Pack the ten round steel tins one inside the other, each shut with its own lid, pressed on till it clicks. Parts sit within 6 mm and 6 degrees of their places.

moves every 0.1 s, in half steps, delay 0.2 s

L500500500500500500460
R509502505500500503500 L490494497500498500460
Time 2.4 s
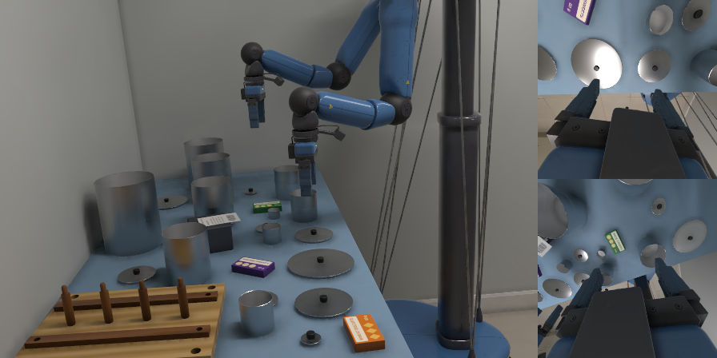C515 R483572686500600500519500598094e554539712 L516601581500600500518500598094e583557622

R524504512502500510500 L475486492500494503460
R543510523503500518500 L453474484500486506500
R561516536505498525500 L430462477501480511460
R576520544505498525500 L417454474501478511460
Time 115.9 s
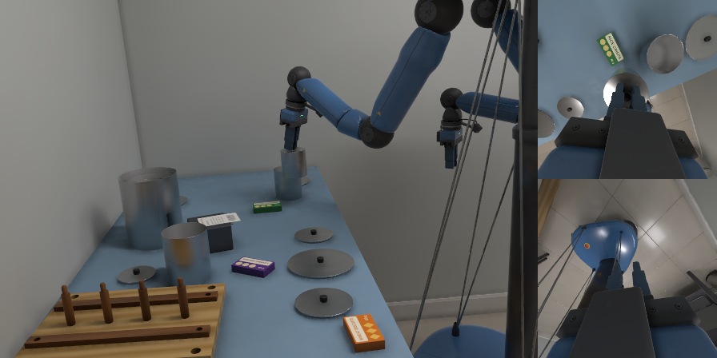C515 R646622686500600500558500582021e711569640 L507589682482597512557500582016e567570621

L483484591
L486496585502502501500
L490506565
L495510540
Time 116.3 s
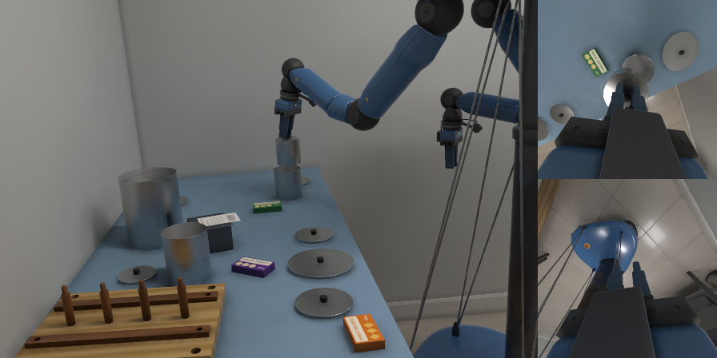C515 R646622686500600500558500582021e711569640 L504587701482598513558500582016e562559634

L497506519
hold
hold
hold
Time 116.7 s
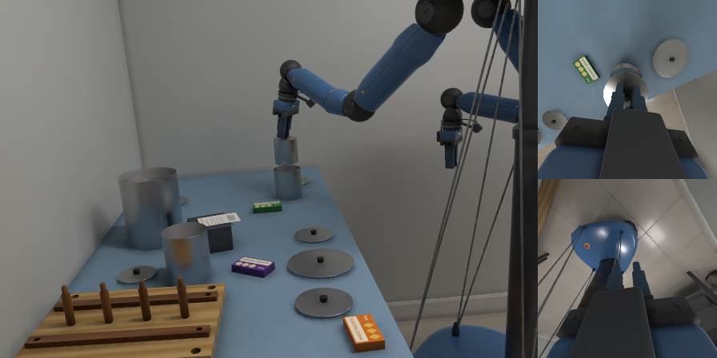C515 R646622686500600500557500582021e711569639 L503588705481597513558500582016e561555638

L500508500
L499516502
L500520500
L500522500
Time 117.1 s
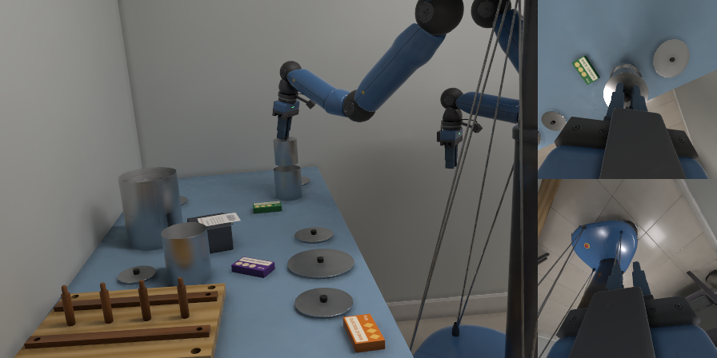C515 R646622686500600500558500582021e711569639 L503590705481597513558500582016e561556637

L501522498
L501522498
L500530500
L500540500
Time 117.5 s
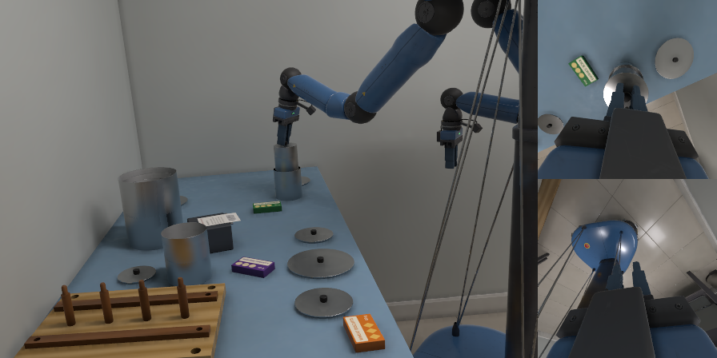C515 R646622686500600500558500582021e711569639 L503595705481597513558500582016e562557636

L501554498
L501564498
L501562498
L500554500
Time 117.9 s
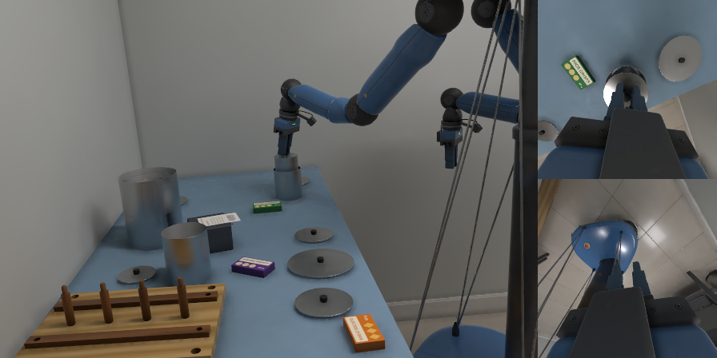C515 R646622686500600500558500582021e711569639 L503609705481597513558500582016e563559635

L500540500
L501528498
L503518500
L503512500
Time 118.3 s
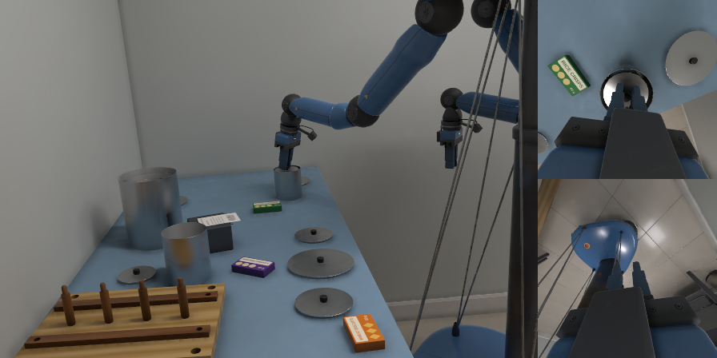C515 R646622686500600500558500582021e711569639 L503618705481597513558500582016e563559635

L500504500
hold
hold
L500502500498500499510
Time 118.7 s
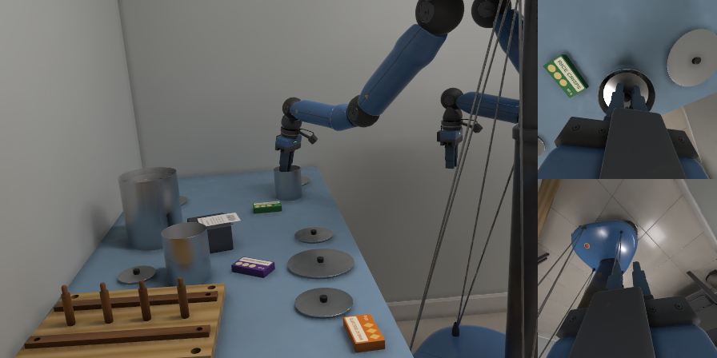C515 R646622686500600500558500582021e711569639 L503619705481597513558500582016e563559635

hold
hold
hold
hold
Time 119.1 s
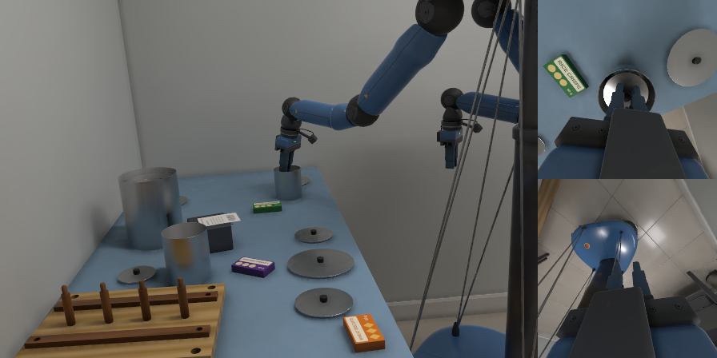C515 R646622686500600500558500582021e711569639 L503619705482597513558500582026e563559635

hold
L500500500
L500484500
L500468500500500500506
L500464494
L499472483502496501500
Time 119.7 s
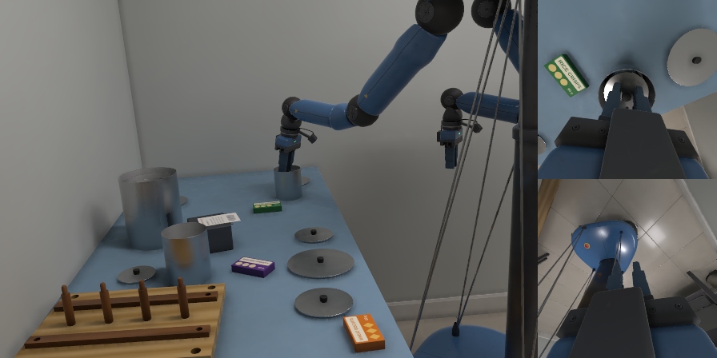C515 R646622686500600500558500582021e711569639 L503616705482598513558500582026e563559635

L492480457502490501500
L489486430500484500500
L484490410502478501500
L482494398500476503500
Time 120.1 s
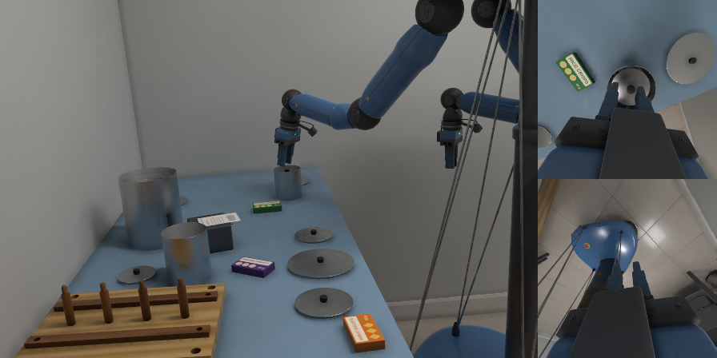C515 R646622686500600500558500582021e711569639 L502611699481597512554500584032e564564629

L483494394500476503500
L484494395500476503500
L483496396499474502500
L482498395499474502500
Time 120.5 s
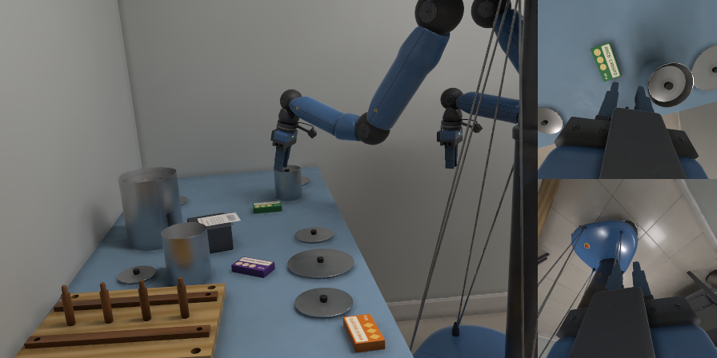C515 R646622686500600500558500582021e711569639 L498609676477597510538500593032e569573616

L483498394500476503500
L483498394500476503500
L483496394499474502500
L484496395499474502500
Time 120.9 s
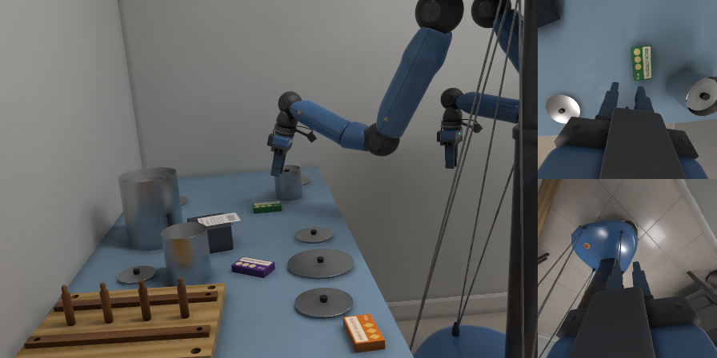C515 R646622686500600500558500582021e711569639 L494609650473596505517500599032e572578605

L486498396500476503500
L484498395499476504500
L484498395499474504500
L484498395499474504500
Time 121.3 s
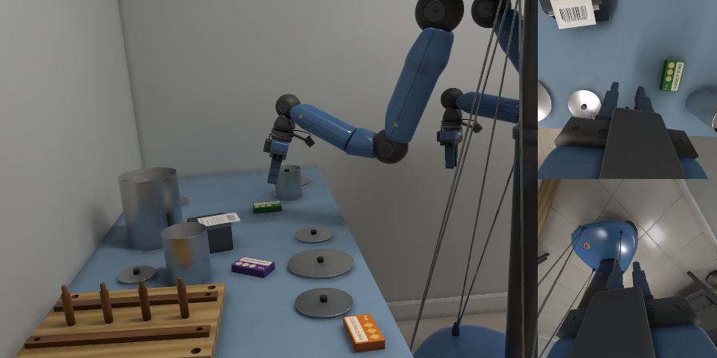C515 R646622686500600500558500582021e711569639 L490608626471596500498500600032e576580596

L484500395497474503500
L486500393497476503500
L486500393499476504500
L486500393498474506500
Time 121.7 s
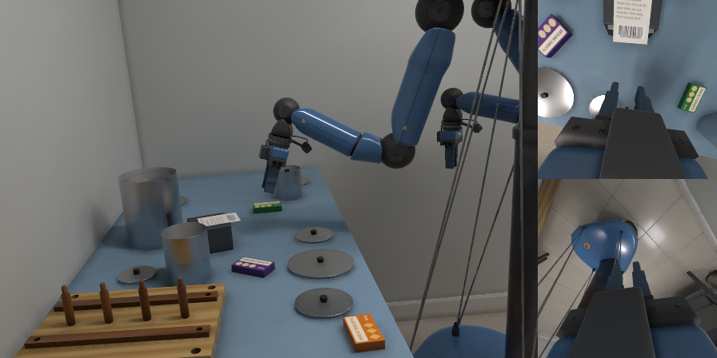C515 R646622686500600500558500582021e711569639 L487608603469595493479500598032e577581590

L487498395496472505500
L489500393497472503500
L486500393497472503500
L486498393497470503500
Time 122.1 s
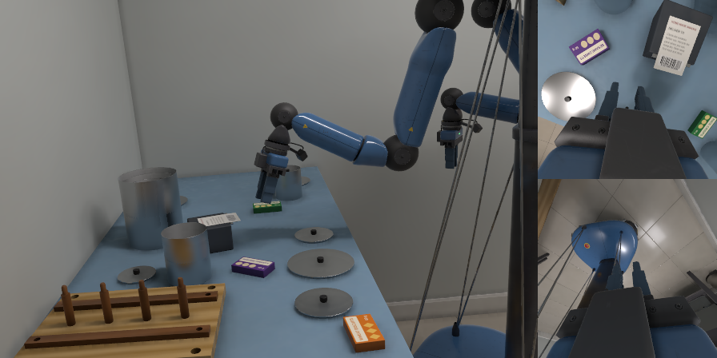C515 R646622686500600500558500582021e711569639 L484608582468594487461500592032e577581585

L487498395497470503500
L489500393497470503500
L489498393497470503500
L489498393497470503500
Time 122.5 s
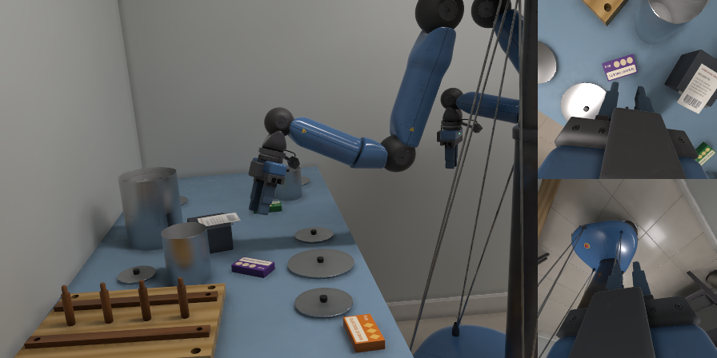C515 R646622686500600500558500582021e711569639 L481608555471593478439500580032e573580580

L490498394496468502500
L489498396496468502500
L487498395497468503500
L489498393497468503500
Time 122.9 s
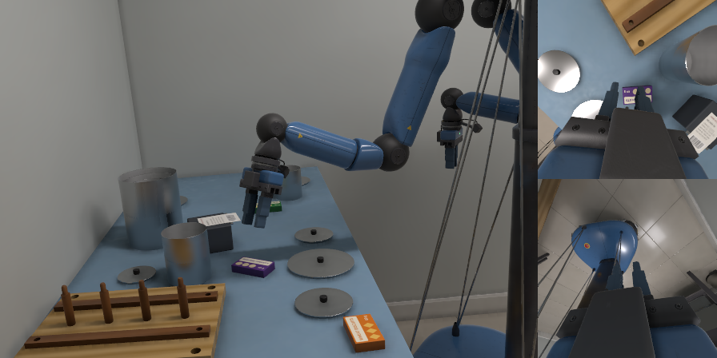C515 R646622686500600500558500582021e711569639 L479608535475592470424500565032e566577573

L490498394497470500500
L489496396497470500500
L489496399497470500500
L491498403496470502500
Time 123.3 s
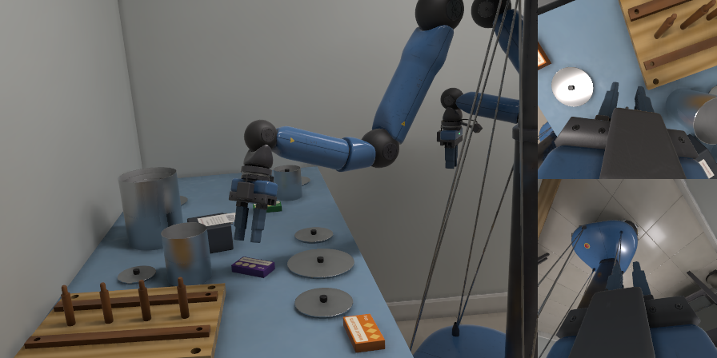C515 R646622686500600500558500582021e711569639 L476608511482592464411500545032e557570563

L493498425497478503500
L495498451499486502500
L497498476500492500500
hold
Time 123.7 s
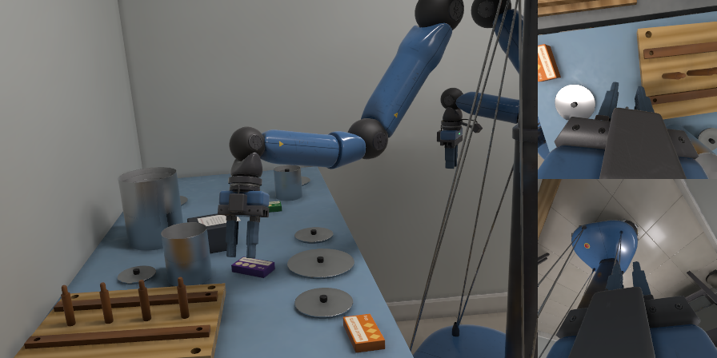C515 R646622686500600500558500582021e711569639 L474608491489591460403500526032e550562555

hold
hold
hold
B502503496
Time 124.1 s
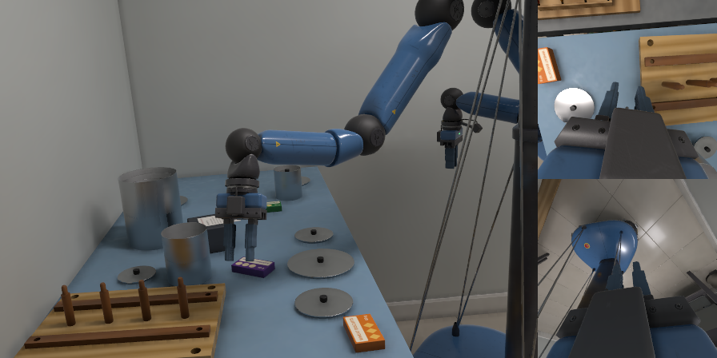C515 R646622686500600500558500582021e711569639 L474607490490591459403500525032e549561554

B509511484
B518522467
L492506501498500499500 B527532451
B534539441
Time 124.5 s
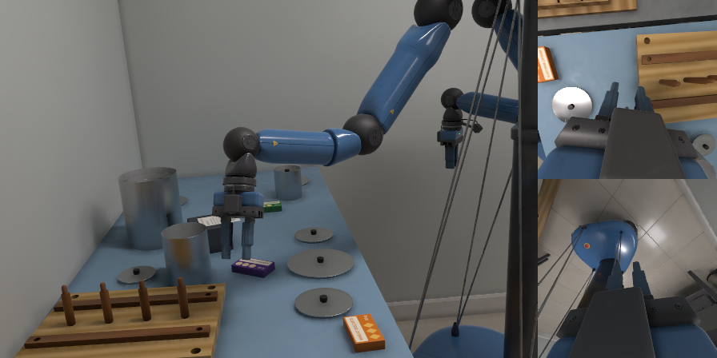C515 R645622685499600500562501579021e706569635 L464606498487591460405499530032e540561558

B538542436
B537541436
B533537441
B526530452
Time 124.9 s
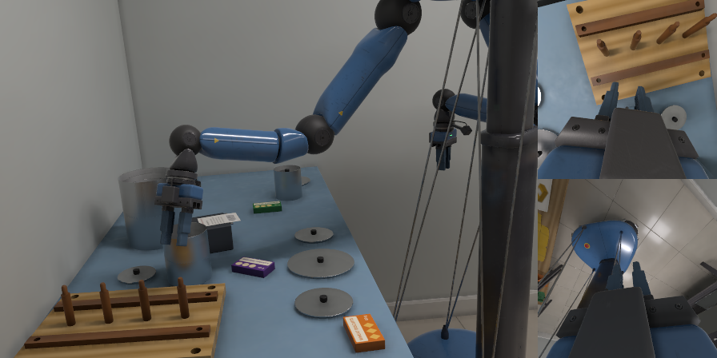C515 R632622681500600500575500566021e685569621 L419609532480591463412500547032e508561577

B518521466
B508509483
hold
hold
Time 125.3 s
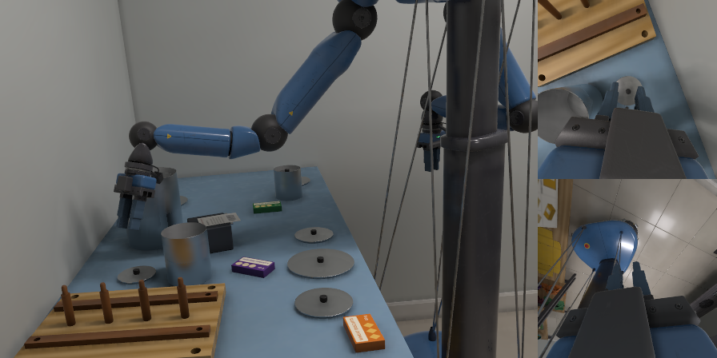C515 R627622681500600500582500557021e673569615 L398608556477591465417501557032e491561590

hold
hold
hold
L493520502500502500500 B500500500
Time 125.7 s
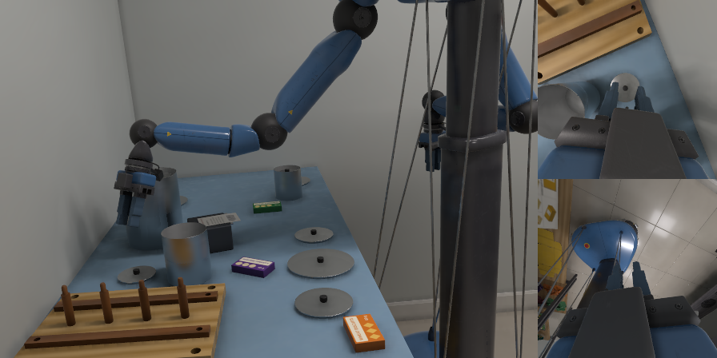C515 R629622680499600500582500557021e674569615 L401607555476591465418500557032e493561590

L496536502500506500500
L500554500500510500500
L500570500500512500500
L499580502500510500500
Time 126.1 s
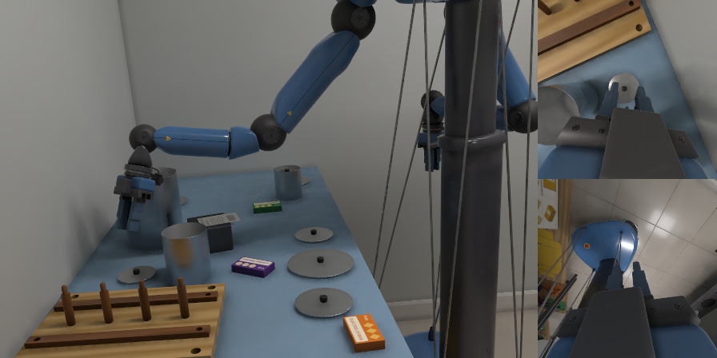C515 R628622681500600500582500557021e674569615 L399613556475591466419500559032e493562590

L497578503500506500500
L496566502
L499550502
L502538501
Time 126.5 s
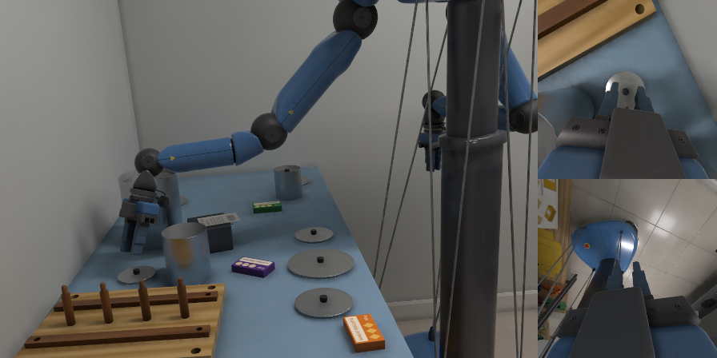C515 R628622681500600500582500557021e674569615 L399630556474591467423501564032e491560589

L502530501
L500520500
L500516500
hold
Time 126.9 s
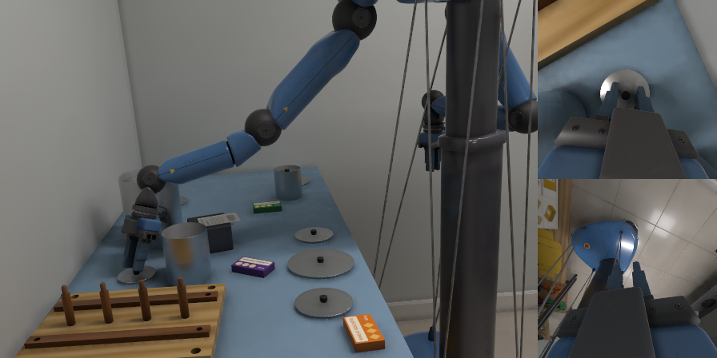C515 R629622681500600500582500557021e674569615 L399638556473591467423500564032e488557589

L500502500
L501502498500500500468
hold
hold
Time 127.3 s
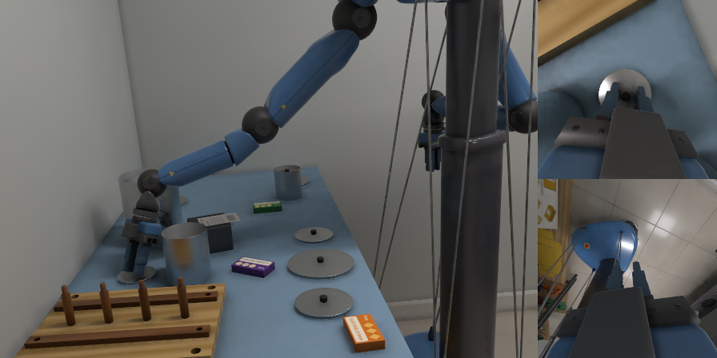C515 R628622681500600500582500557021e674569615 L399640556473591467423500564032e488556589

hold
hold
hold
hold
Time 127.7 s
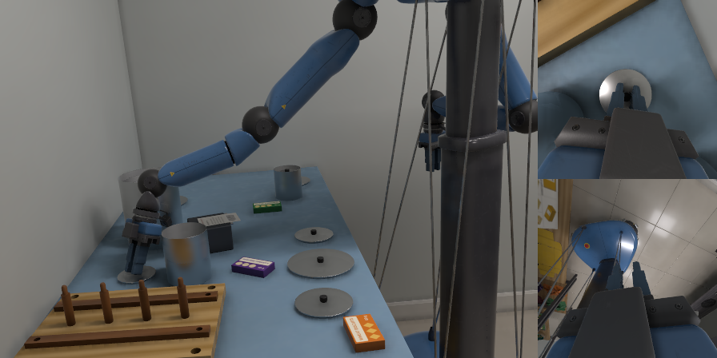C515 R629622681500600500582500557021e674569615 L399640556473591467423500564015e488556589

hold
L500484500
L500462500
L500436503
L505416504
L508404509500502500500
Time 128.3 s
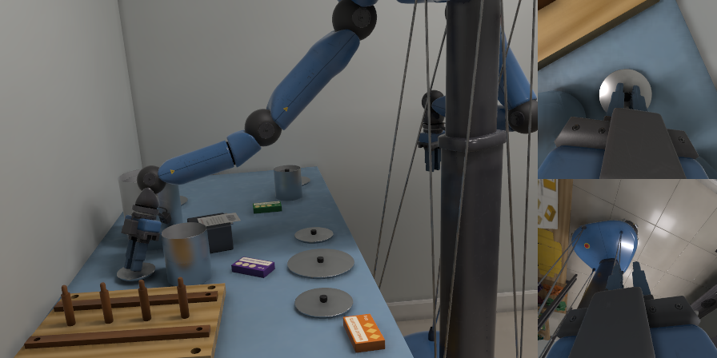C515 R628622681500600500582500557021e674569615 L399632556473591467423500564015e492560589

L511402515500504500500
L517404520500504500500
L525410529500506500500
L532424543500508500500
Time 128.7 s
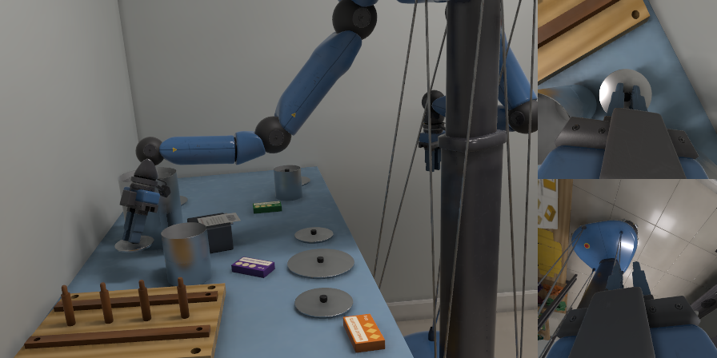C515 R629622681500600500582500557021e674569615 L401613559472591468424500565015e497565591

L537438550500508500500
L535458543500508497500
L525478532500506497500
L514492517
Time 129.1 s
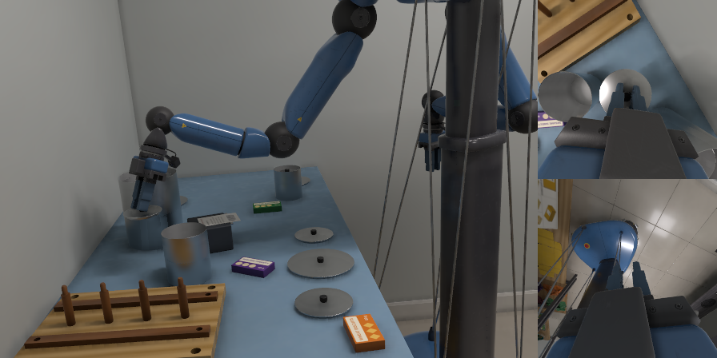C515 R629622681500600500582500557021e674569615 L409597569470590470429500570015e502569595

hold
hold
hold
L513496516502504501500
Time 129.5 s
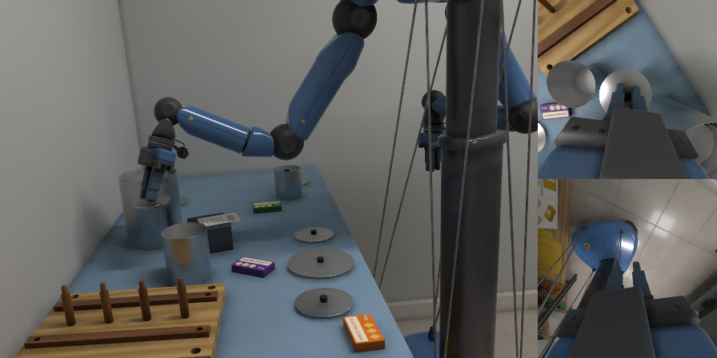C515 R628622681500600500582500557021e674569615 L411596571470591470430500571015e503570596

L527494536502508501500
L546500557499512502500
L560504572498514499500
L568506581500518500500
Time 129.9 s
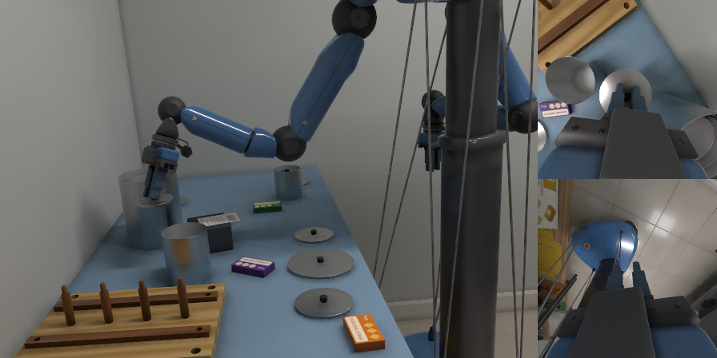C515 R628622681500600500582500557021e674569615 L415595576468591472433499574015e509574598

L569506585500522500500
L569506585500526500500
L571504584501528498500
L571502584501528498500
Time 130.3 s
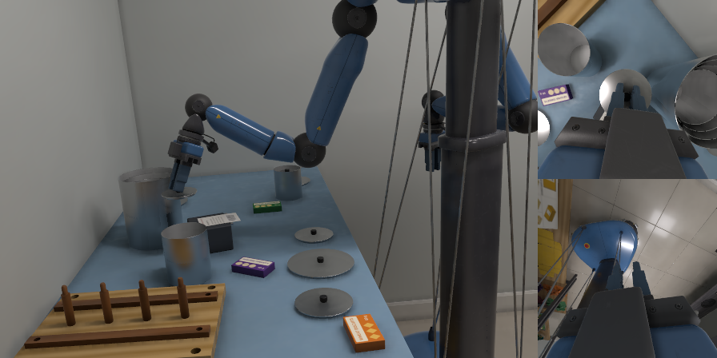C515 R629622681500600500582500557021e674569615 L432597597463590477447500585015e524580603

L572502585500530500500
L572500585500532500500
L572498585501534498500
L572498585501536498500
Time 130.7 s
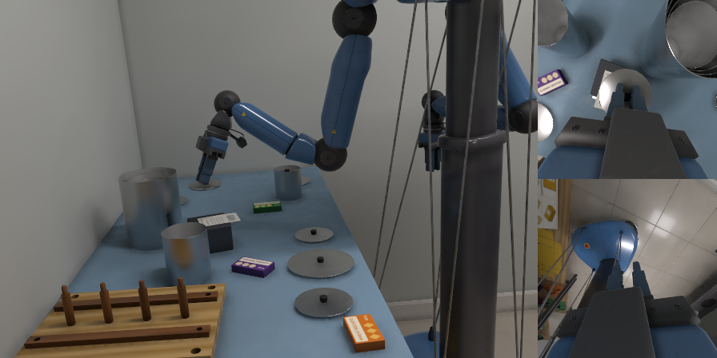C515 R628622681500600500582500557021e674569615 L448597615459590486467500595015e539584604

L572498585500536500500
L572496585500536500500
L572494585501538498500
L572494585501538498500
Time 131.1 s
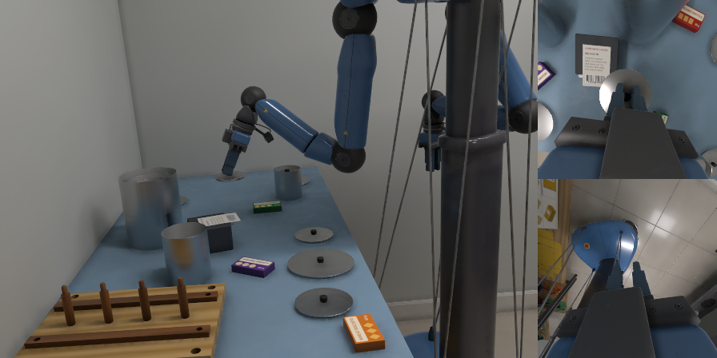C515 R628622681500600500582500557021e674569615 L462597631457590496490500600015e549585602

L571496584501538498500
L572496582501538498500
L573496581501538498500
L573496581500538500500
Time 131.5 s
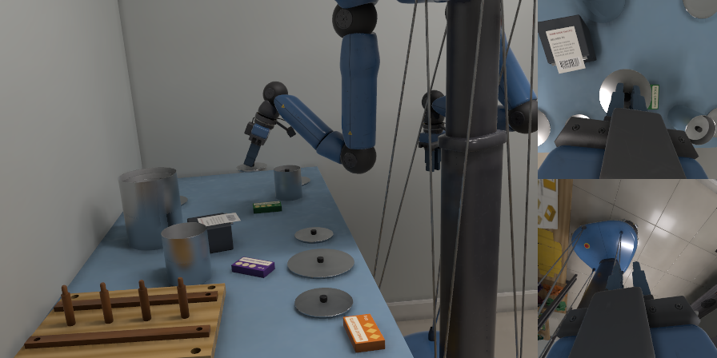C515 R629622681500600500582500557021e674569615 L480595652458590509522500597015e554585600

L576498580500538500500
L577500579501538498500
L577502579501538498500
L579502580501538498500
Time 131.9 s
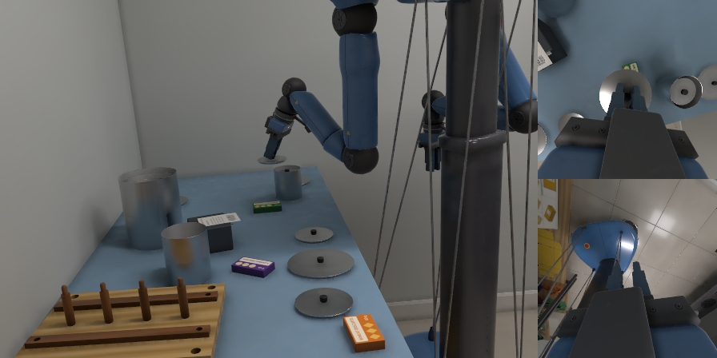C515 R628622681500600500582500557021e674569615 L495595667462590519546501589015e554585599

L580504579501538498500
L584506577500538500500
L586508575500538500500
L587510574501538498500
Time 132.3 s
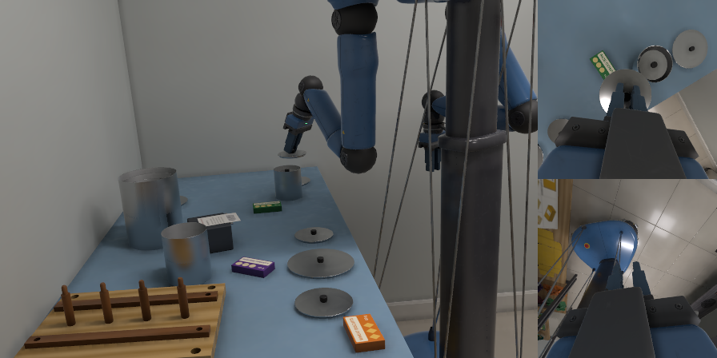C515 R628622681500600500582500557021e674569615 L515596685469590530571501570015e552585603

L589514571500538497500
L591516569501538498500
L593520566501538498500
L595522565500538500500
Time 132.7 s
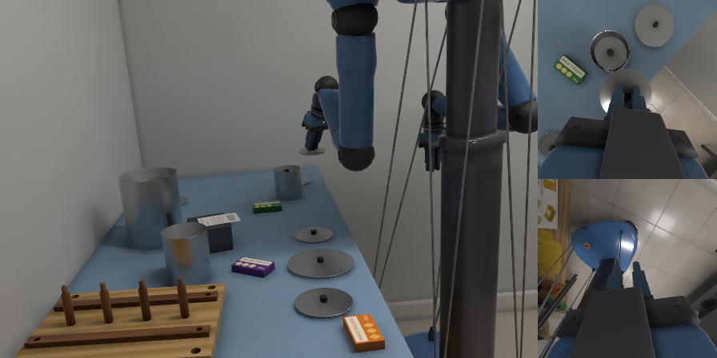C515 R629622681500600500582500557021e674569615 L534599701479591537588501547015e552585609

L593522563500536500500
L593522563501536498500
L588520560501534498500
L568516547501526498500
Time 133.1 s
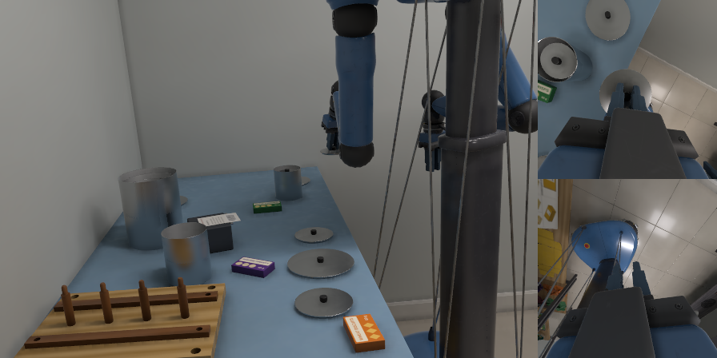C515 R629622681500600500582500557021e674569615 L555604714490591541598501522015e554584617

L547512532500518497500
L525506516498510499500
hold
hold
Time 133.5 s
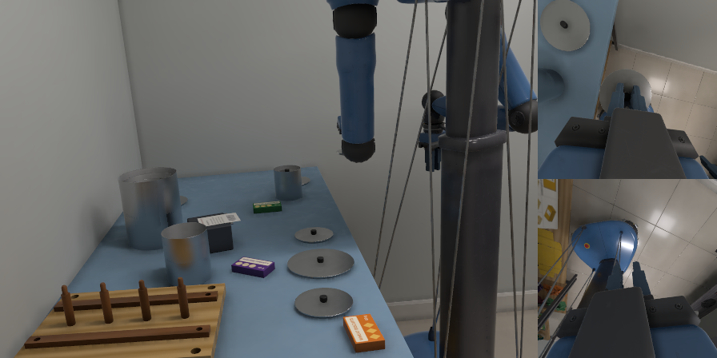C515 R629622681500600500582500557021e674569615 L565607721497591542600500508015e556582623

hold
B501499503
B503497512
B507493524
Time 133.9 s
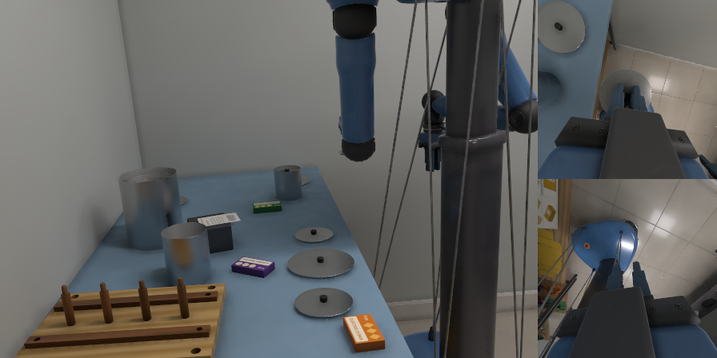C515 R628622681500600500582500558021e674569615 L565607721497591542600500508015e556582623

B511489536
B514486547
L499502504500500500500 B516483557
B519481565
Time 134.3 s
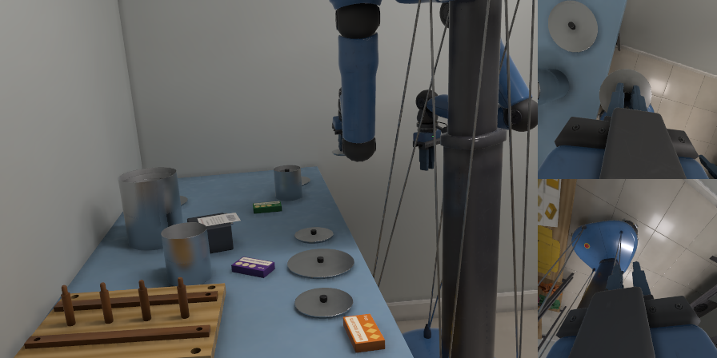C515 R621622690500600500574500567021e674569628 L553607722491591541598500520015e557582623

B521480570
B522480573
B522479575
B521480574
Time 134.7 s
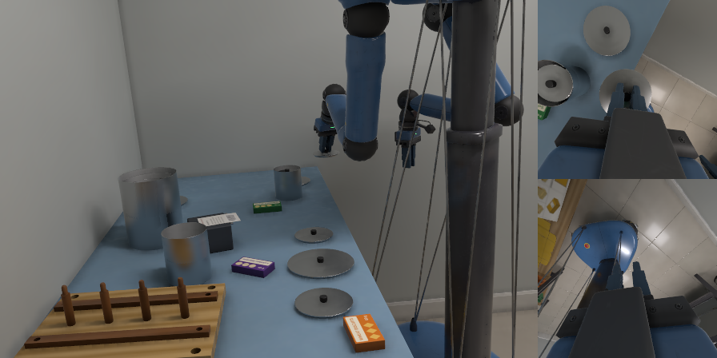C515 R606622703500600500558500582021e672569653 L533607720483591538591500541015e558582624

B520480571
B519482565
B517484558
B514486549
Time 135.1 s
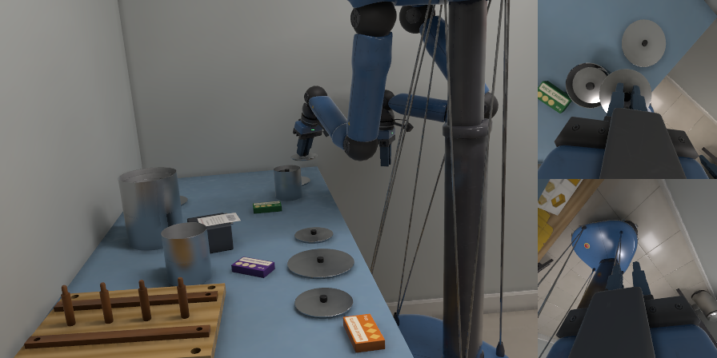C515 R589622713500600500539500592021e663569679 L514607714475591534581500559015e559582625

B511489538
B507492526
B503496514
hold
